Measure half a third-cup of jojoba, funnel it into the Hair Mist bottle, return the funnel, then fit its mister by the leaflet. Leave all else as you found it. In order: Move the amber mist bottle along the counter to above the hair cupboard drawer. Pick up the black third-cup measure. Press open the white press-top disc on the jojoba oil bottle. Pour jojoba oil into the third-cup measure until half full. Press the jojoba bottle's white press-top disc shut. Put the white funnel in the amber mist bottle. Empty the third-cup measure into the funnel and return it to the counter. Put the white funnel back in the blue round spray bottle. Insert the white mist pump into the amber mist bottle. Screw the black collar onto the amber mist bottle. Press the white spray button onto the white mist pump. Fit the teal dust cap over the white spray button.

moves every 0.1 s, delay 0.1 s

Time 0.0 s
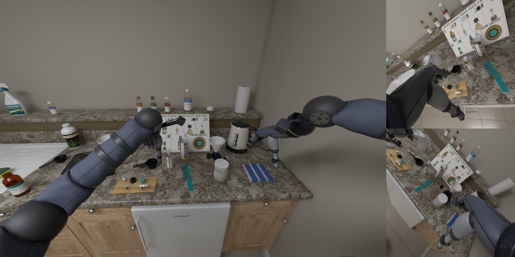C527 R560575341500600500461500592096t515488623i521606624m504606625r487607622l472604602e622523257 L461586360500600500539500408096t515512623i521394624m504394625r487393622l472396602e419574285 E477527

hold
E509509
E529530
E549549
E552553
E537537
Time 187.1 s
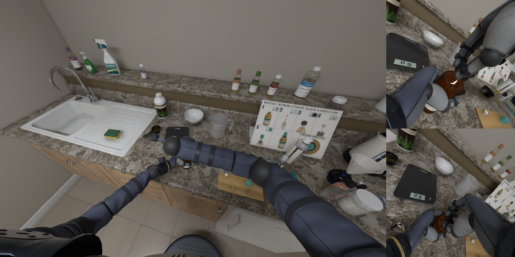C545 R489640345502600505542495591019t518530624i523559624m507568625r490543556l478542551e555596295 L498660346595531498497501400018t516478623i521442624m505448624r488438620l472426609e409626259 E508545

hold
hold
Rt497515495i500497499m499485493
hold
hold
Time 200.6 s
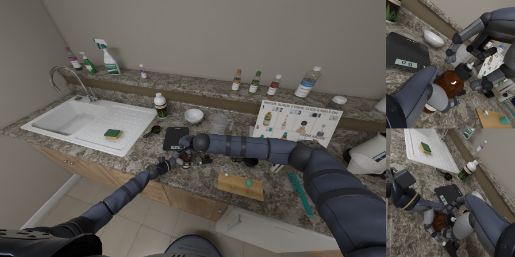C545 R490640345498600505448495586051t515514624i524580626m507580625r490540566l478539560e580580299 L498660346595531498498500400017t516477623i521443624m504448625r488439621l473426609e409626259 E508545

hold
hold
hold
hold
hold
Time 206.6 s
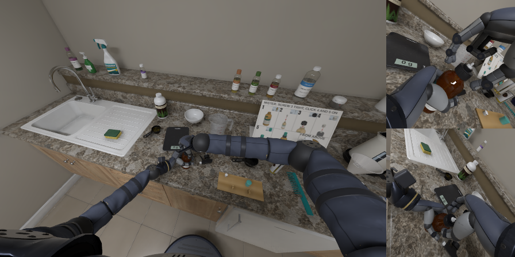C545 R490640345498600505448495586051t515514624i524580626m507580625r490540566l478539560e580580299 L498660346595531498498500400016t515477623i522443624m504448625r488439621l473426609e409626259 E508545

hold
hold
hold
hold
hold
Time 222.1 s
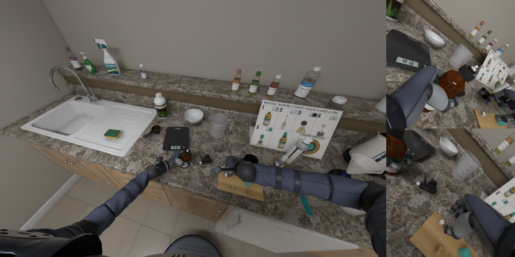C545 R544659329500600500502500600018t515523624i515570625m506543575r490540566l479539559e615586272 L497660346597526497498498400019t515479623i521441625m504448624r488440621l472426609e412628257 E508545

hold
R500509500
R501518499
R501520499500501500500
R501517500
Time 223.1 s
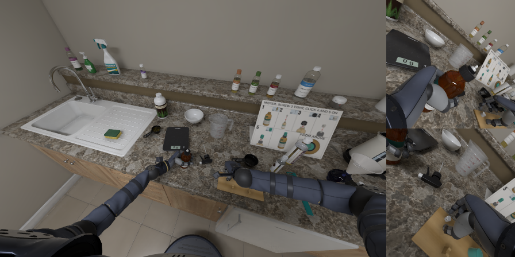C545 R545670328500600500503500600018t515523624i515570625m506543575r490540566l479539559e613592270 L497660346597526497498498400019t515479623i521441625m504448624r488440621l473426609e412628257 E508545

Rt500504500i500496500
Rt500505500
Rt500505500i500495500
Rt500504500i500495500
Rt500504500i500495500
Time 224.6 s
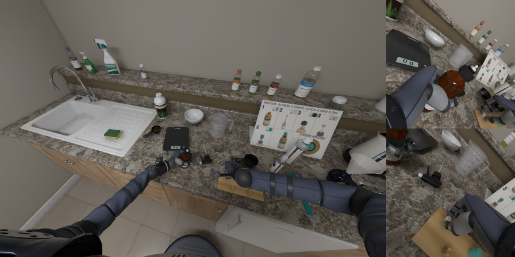C545 R545670328500600500503500600003t515533624i516558625m506543572r490540563l479539556e613592270 L497660346597526497498498400019t515479623i521441625m504448624r488440621l473426609e412628257 E508545

R496479502500498500500m500500497r500500497l500500498
R491475503500496499500m500500497l500500498
R480473507500491500500m500500497r500501497l500501498
R469473510500485500500e490486521
R463472512500482500500m500500497l500501498e486484525
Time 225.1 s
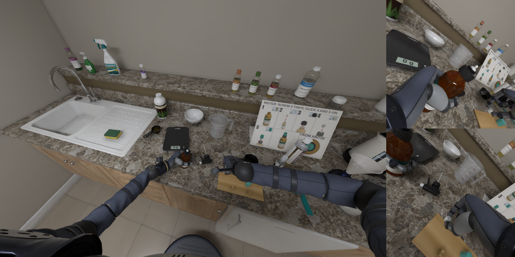C545 R542660329500600500498500600003t515533624i516558625m506544567r490540559l479540553e613587274 L497660347597526497498498400019t515479623i521441625m504448624r488440621l473426609e412628257 E508545

R462471513500482500500r500501499e485483524 Ll499500500
R463469512500482500500
R463469512500481500500m500501498r500501499l500501499
R463469512500481500500
R463469512500482500500
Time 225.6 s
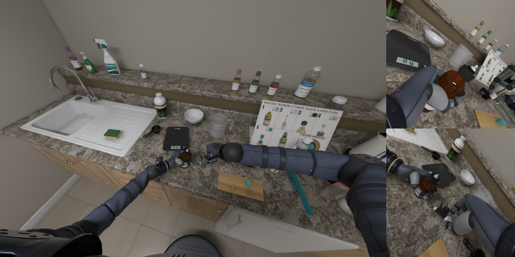C545 R519641336501600501461500592003t515533624i516558625m507544563r490541557l478541551e604577287 L497660347597526497498498400019t515479623i521441625m504448624r488440621l472426609e412628257 E508545

R462471513499482501500r499502499e475477522
R461474513499482501500e472478521
R460481513500482500500e471485518
R462490513501484500500e468492516
R472502510500487501500
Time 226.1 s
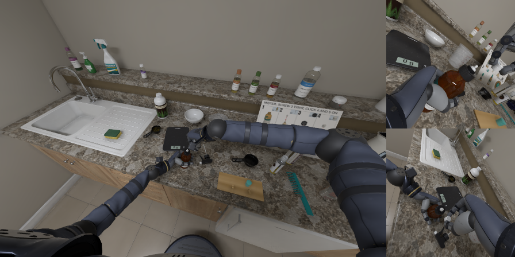C545 R498627343501600500431501573003t515533624i516558625m507545562r490543556l478542551e590566299 L497660346597526497498498400019t515479623i521441625m504448624r488440621l472426609e412628257 E508545

R484510506500491501500
R493510502500495501500
R498505501
hold
R500500500501500500500
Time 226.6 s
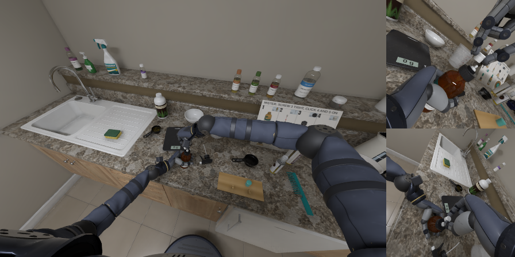C545 R489630346500600500421500562003t515533624i516558625m507545562r490543556l478542551e582567302 L497660346597526497498498400019t515479623i521441625m504448624r488440621l472426609e412628257 E508545

hold
Rt502511497
hold
hold
R501500500
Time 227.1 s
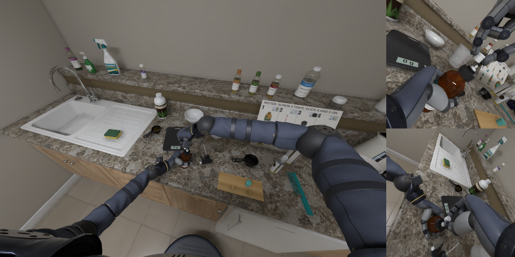C545 R489630346500600501421500562003t515534624i516558625m507545562r490543556l478542551e582567302 L497660346597526497498498400019t515479623i521441625m504448624r488440621l472426609e412628257 E508545

hold
hold
hold
Lt499491499i500509497l501501500
hold
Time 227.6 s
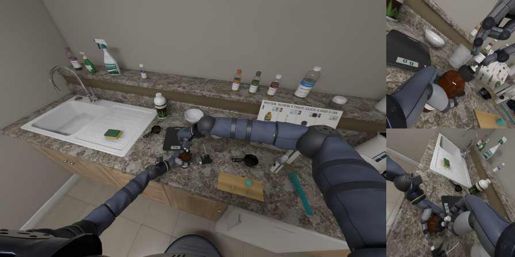C545 R489630346500600501421500562003t516533624i516558625m507545562r490543556l478542551e582567302 L497660346597526497498498400019t515479623i521441625m504448624r488440621l472426609e412628257 E508545

hold
hold
R500500500
hold
hold
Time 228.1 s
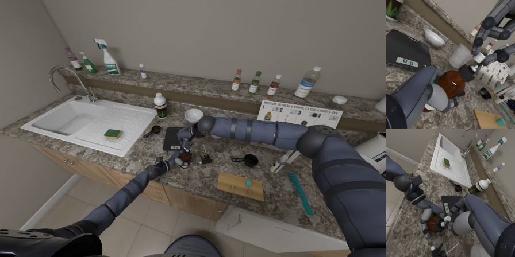C545 R489630346500600501421500562003t516533624i516558625m507545562r490543556l478542551e582567302 L497660346597526497498498400018t515479623i521442624m504448624r488440621l473426609e412628257 E508545

hold
hold
hold
hold
hold
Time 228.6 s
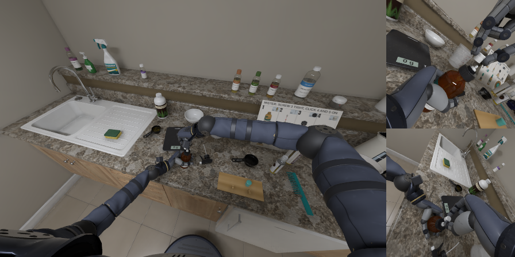C545 R489630346500600501421500562003t516533624i516558625m507545562r490543556l478542551e582567302 L497660346597526497498498400018t515479623i521442624m504448624r488440621l473426609e412628257 E508545

hold
hold
hold
hold
hold
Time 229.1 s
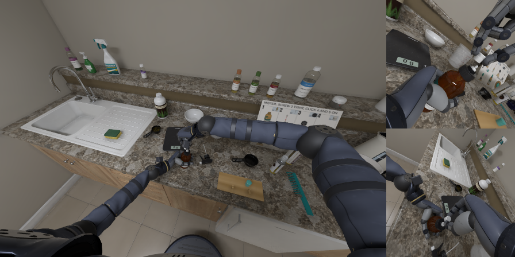C545 R489630346500600501421500562003t516533624i516558625m507545562r490543556l478542551e582567302 L497660346597526497498498400018t515479623i521442624m504448624r488440621l473426609e412628257 E508545

hold
hold
Lt500490499
hold
hold
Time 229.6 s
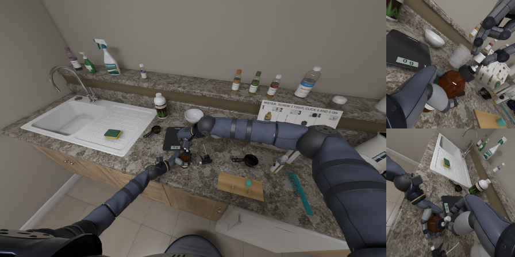C545 R489630346500600501421500562003t516533624i516558625m507545562r490543556l478542551e582567302 L497660346597526497498498400018t515479623i521442624m504448624r488440621l473426609e412628257 E508545

hold
hold
hold
hold
hold
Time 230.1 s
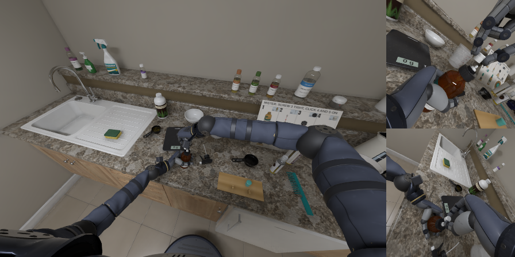C545 R489630346500600501421500562003t516533624i516558625m507545562r490543556l478542551e582567302 L497660346597526497498498400019t515479623i521442624m504448624r488440621l473426609e412628257 E508545

hold
Rt503511497
hold
hold
hold
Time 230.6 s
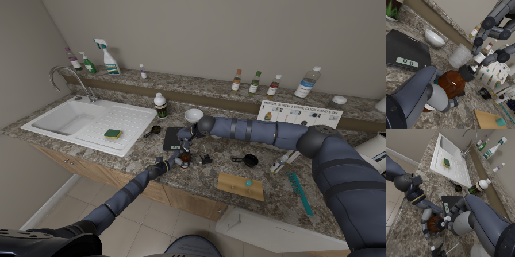C545 R489630346500600501421500562003t517534624i516558625m507545562r490543556l478542551e582567302 L497660346597526497498498400019t515479623i521442624m504448624r488440621l473426609e412628257 E508545

hold
hold
Rt500511496
hold
hold
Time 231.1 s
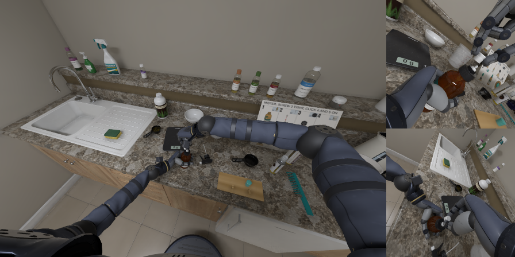C545 R489630346500600501421500562003t517534624i516558625m507545562r490543556l478542551e582567302 L497660346597526497498498400019t515479623i521442624m504448624r488440621l473426609e412628257 E508545

Lt501490499l499500500
hold
hold
hold
hold
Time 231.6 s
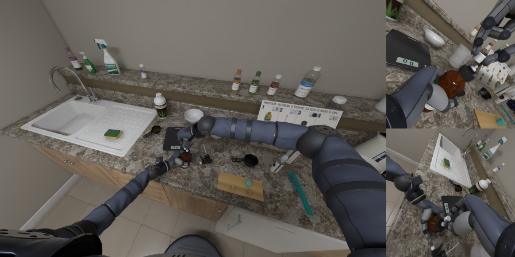C545 R489630346500600501421500562003t517534624i516558625m507545562r490543556l478542551e582567302 L497660346597526497498498400019t515479623i521442624m504448624r488440621l472426609e412628257 E508545

R499499500500500501500 L499501500500500498500
R497499500501500502500 L498501500499500497500
R496500501502500503500 L498501500499500496500
R496500501502500503500 L499501501499500496500l501501500
R497499501501500503500 L499501500499500496500
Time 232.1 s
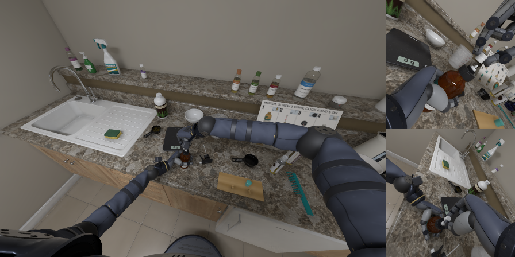C545 R488629346497600502421497561003t517534624i516558625m507545562r490543556l478542551e582568301 L496660347598522497498497400019t516479623i521442624m504448624r488440621l472425609e414629256 E508545

R497499501501500503500 L498501500499500496500
R499500501501500502500 L499501501499500496500
L499501501499500496500
R500500500 L498501500499500496500
L499501500499500496500
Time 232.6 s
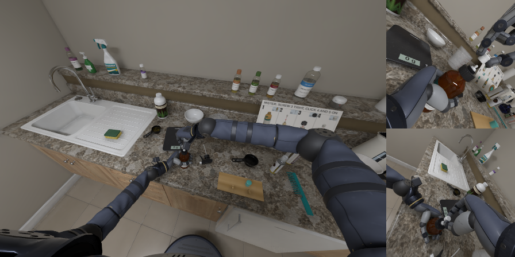C545 R486629346493600504421492561003t517534624i516558625m507545562r490543556l478542551e583570301 L495659347599515497497496400019t516479623i521442624m504448624r488440621l473426609e417630255 E508545

hold
Rt499511497
hold
hold
hold
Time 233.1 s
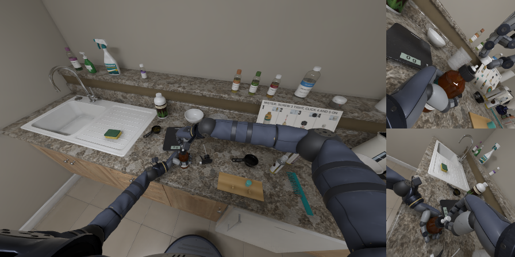C545 R486629346493600504421492561003t516534624i516558625m507545562r490543556l478542551e583570301 L494659347599511497497495400019t516479623i521442624m504448624r488440621l473426609e418631254 E508545

hold
hold
hold
Rt502511497
hold
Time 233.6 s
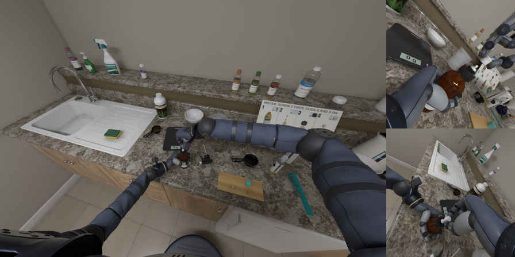C545 R486629346493600504421492561003t515534624i516558625m507545562r490543556l478542551e583570301 L494659347599511497497495400019t516479623i521442624m504448624r488440621l473426609e418631254 E508545

hold
hold
hold
hold
hold
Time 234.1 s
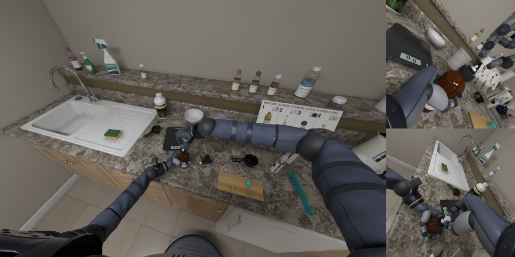C545 R486629346493600504421492561003t515534624i516558625m507545562r490543556l478542551e583570301 L494659347599511497497495400019t516479623i521442624m504448624r488440621l473426609e418631254 E508545

hold
hold
hold
hold
hold
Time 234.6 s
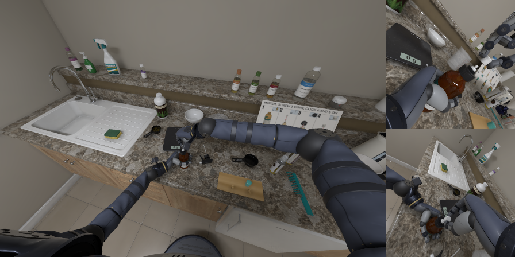C545 R486629346493600504421492561003t515534624i516558625m507545562r490543556l478542551e583570301 L494659347599511497497495400019t516479623i521442624m504448624r488440621l473426609e418631254 E508545

hold
hold
hold
hold
Lt499490499
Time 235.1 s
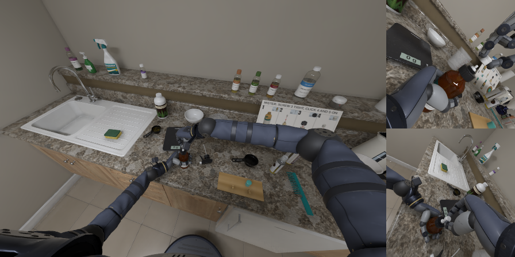C545 R486629346493600504421492561003t515534624i516558625m507545562r490543556l478542551e583570301 L494659347599511497497495400019t516479623i521442624m504448624r488440621l473426609e418631254 E508545

hold
Rt503511497
hold
hold
hold
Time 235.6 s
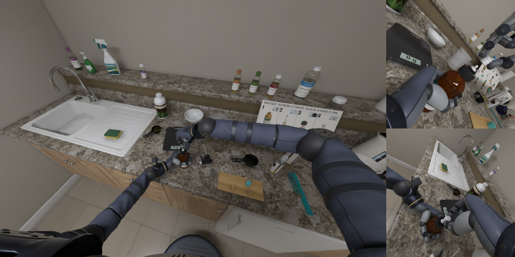C545 R486629346493600504421492561003t517534624i516558625m507545562r490543556l478542551e583570301 L494659347599511497497495400019t515479623i521442624m504448624r488440621l473426609e418631254 E508545

hold
hold
hold
hold
hold
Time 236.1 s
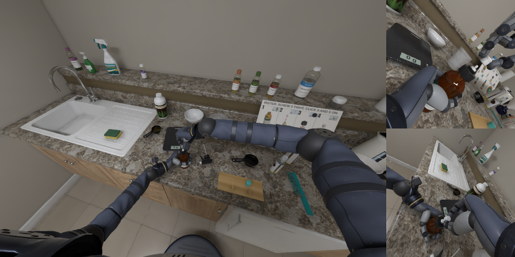C545 R486629346493600504421492561003t517534624i516558625m507545562r490543556l478542551e583570301 L494659347599511497497495400019t515479623i521442624m504448624r488440621l473426609e418631254 E508545

Rt500511496
hold
hold
hold
hold
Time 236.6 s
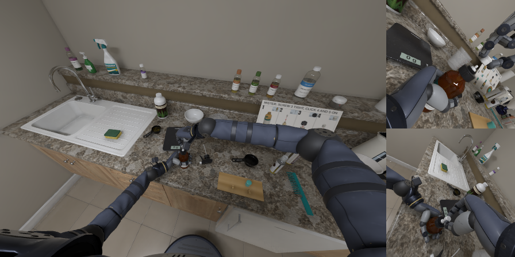C545 R486629346493600504421492561003t516534624i516558625m507545562r490543556l478542551e583570301 L494659347599511497497495400019t515479623i521442624m504448624r488440621l473426609e418631254 E508545

hold
hold
hold
hold
hold
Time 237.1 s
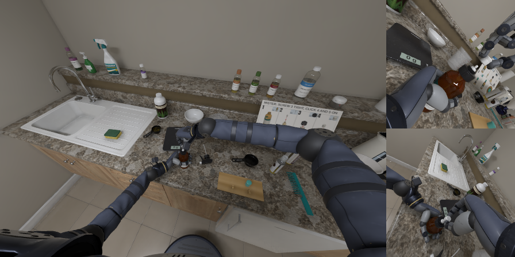C545 R486629346493600504421492561003t516534624i516558625m507545562r490543556l478542551e583570301 L494659347599511497497495400019t515479623i521442624m504448624r488440621l473426609e418631254 E508545

hold
hold
hold
hold
hold
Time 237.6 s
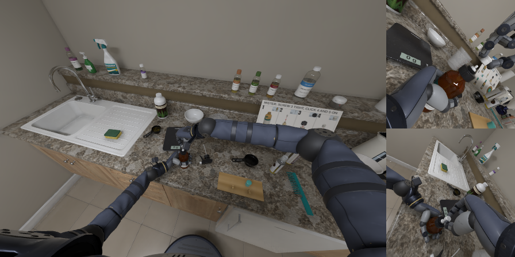C545 R486629346493600504421492561003t516534624i516558625m507545562r490543556l478542551e583570301 L494659347599511497497495400019t515479623i521442624m504448624r488440621l473426609e418631254 E508545

hold
hold
hold
hold
hold
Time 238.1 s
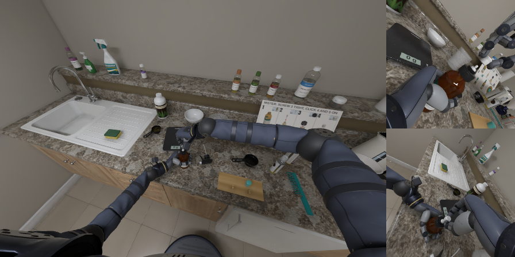C545 R486629346493600504421492561003t516534624i516558625m507545562r490543556l478542551e583570301 L494659347599511497497495400019t515479623i521442624m504448624r488440621l473426609e418631254 E508545

hold
Lt501490499
hold
hold
hold
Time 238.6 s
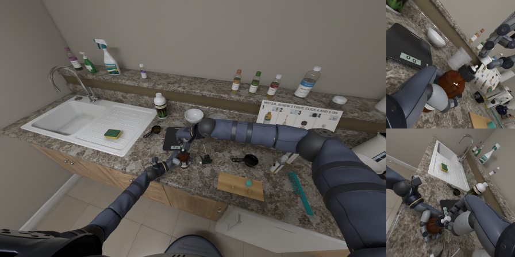C545 R486629346493600504421492561003t516534624i516558625m507545562r490543556l478542551e583570301 L494659347599511497497495400019t515479623i521442624m504448624r488440621l473426609e418631254 E508545

hold
hold
R500503500500500501500
R500506500500500502500
R501507500
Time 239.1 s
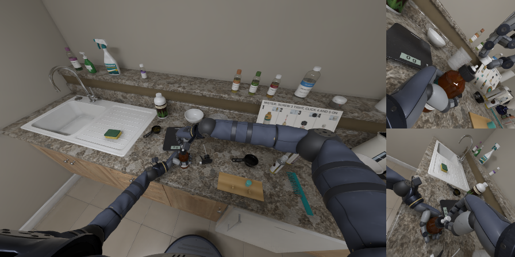C545 R486629346493600504421492561003t516534624i516558625m507545562r490543556l478542551e583570301 L494659347599511497497495400019t515479623i521442624m504448624r488440621l473426609e418631254 E508545

R501506500
hold
hold
hold
hold
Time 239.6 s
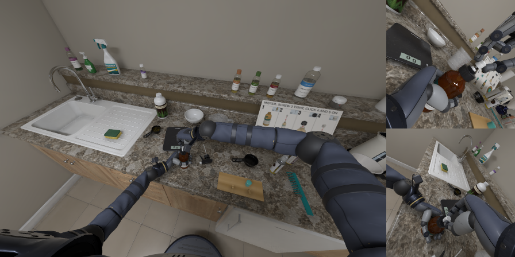C545 R486632346492600504422491561003t516534624i516558625m507545562r490543556l478542551e583572300 L494659347599511497497495400019t516479623i521442624m504448624r488440621l473426609e418631254 E508545

hold
hold
hold
hold
hold
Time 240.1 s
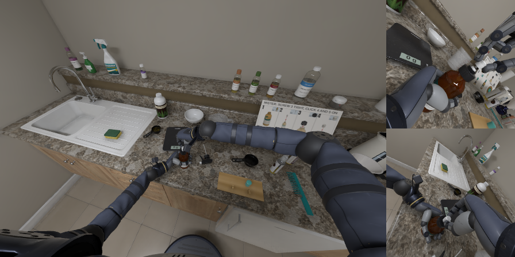C545 R486632346492600504422491561003t516534624i516558625m507545562r490543556l478542551e583572300 L494659347599511497497495400019t516479623i521442624m504448624r488440621l473426609e418631254 E508545

hold
hold
hold
hold
hold
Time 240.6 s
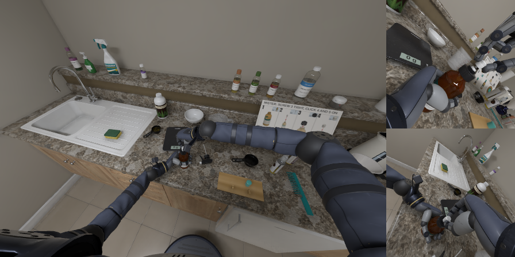C545 R486632346492600504421491561003t516534624i516558625m507545562r490543556l478542551e583572300 L494659347599511497497495400019t516479623i521442624m504448624r488440621l473426609e418631254 E508545

hold
hold
hold
hold
hold
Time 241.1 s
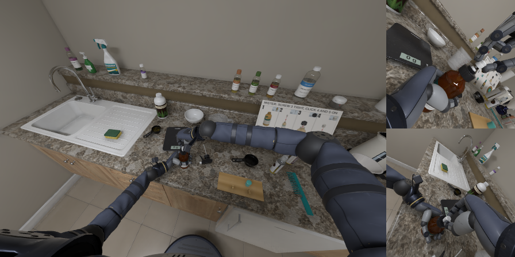C545 R486632346492600504421491561003t516534624i516558625m507545562r490543556l478542551e583572300 L494659347599511497497495400019t516479623i521442624m504448624r488440621l473426609e418631254 E508545

hold
hold
hold
hold
hold
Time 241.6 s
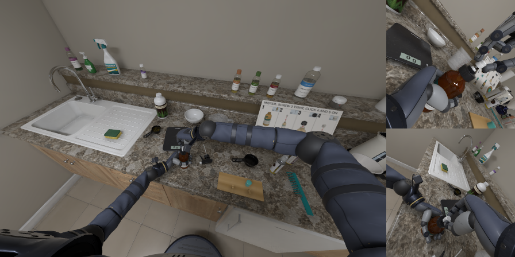C545 R486632346492600504422491561003t516534624i516558625m507545562r490543556l478542551e583572300 L494659347599511497497495400019t516479623i521442624m504448624r488440621l473426609e418631254 E508545

hold
hold
hold
hold
hold
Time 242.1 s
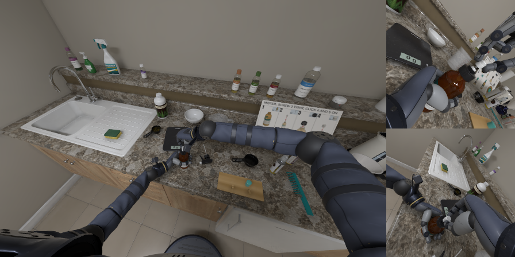C545 R486632346492600504422491561003t516534624i516558625m507545562r490543556l478542551e583572300 L494659347599511497497495400019t516479623i521442624m504448624r488440621l473426609e418631254 E508545

hold
hold
hold
hold
hold
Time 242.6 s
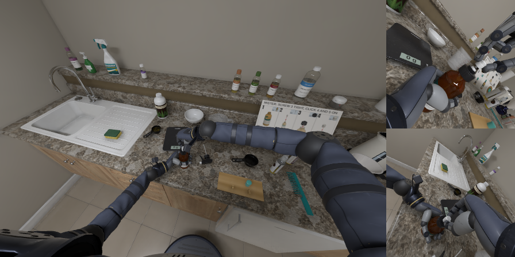C545 R486632346492600504422491561003t516534624i516558625m507545562r490543556l478542551e583572300 L494659347599511497497495400019t516479623i521442624m504448624r488440621l473426609e418631254 E508545

hold
hold
hold
hold
hold
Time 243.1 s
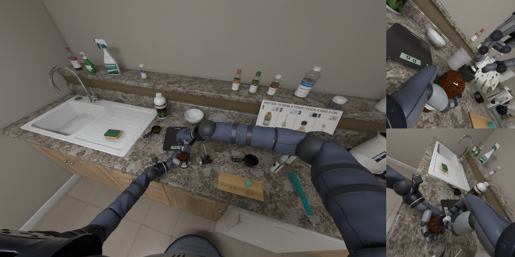C545 R486632346492600504421491561003t516534624i516558625m507545562r490543556l478542551e583572300 L494659347599511497497495400019t516479623i521442624m504448624r488440621l473426609e418631254 E508545

hold
hold
hold
hold
hold
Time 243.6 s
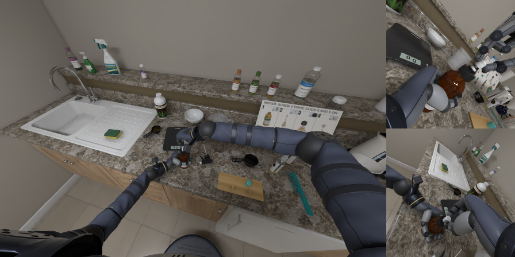C545 R486632346492600504422491561003t516534624i516558625m507545562r490543556l478542551e583572300 L494659347599511497497495400019t516479623i521442624m504448624r488440621l473426609e418631254 E508545

hold
hold
hold
hold
hold
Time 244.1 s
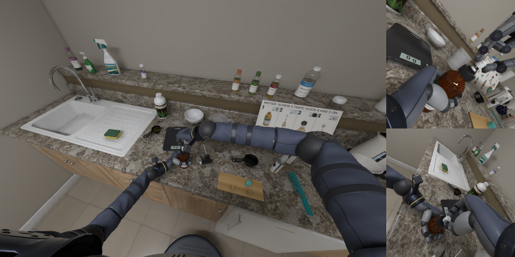C545 R486632346492600504422491561003t516534624i516558625m507545562r490543556l478542551e583572300 L494659347599511497497495400019t516479623i521442624m504448624r488440621l473426609e418631254 E508545

Lt499490499i499507498
hold
hold
hold
hold
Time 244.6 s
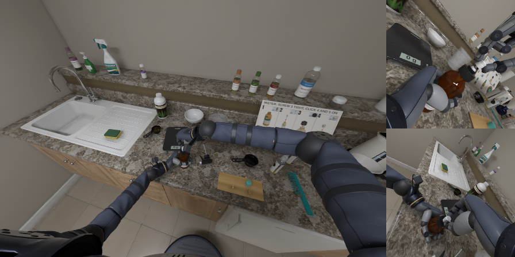C545 R486632346492600504421491561003t516534624i516558625m507545562r490543556l478542551e583572300 L494659347599511497497495400019t515479623i521442624m504448624r488440621l473426609e418631254 E508545

hold
hold
hold
hold
hold
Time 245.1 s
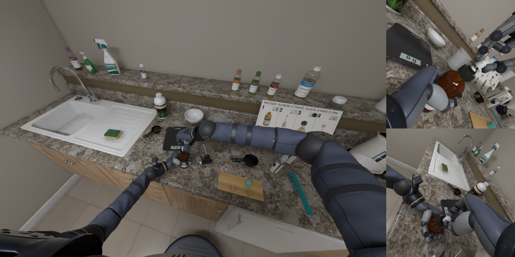C545 R486632346492600504421491561003t516534624i516558625m507545562r490543556l478542551e583572300 L494659347599511497497495400019t515480623i521442624m504448624r488440621l473426609e418631254 E508545

R500501501
R500502501t501519494i503482493m500500501r500499501l501499501
R500502500t503530487i505471486
R500502500500500501500t504532485i506468483
R500502500t504532485r500501500
